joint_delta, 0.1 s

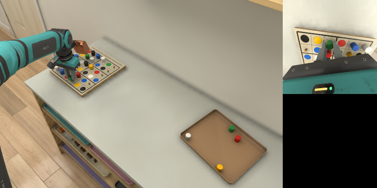R joints -55 13 102 0 64 13, 460 570 50, 0 0 -100, -67 74 0, 21. Camera 364 -394 886, 31 61 -73, 89 -45 0

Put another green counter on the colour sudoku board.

R500504504499494500491
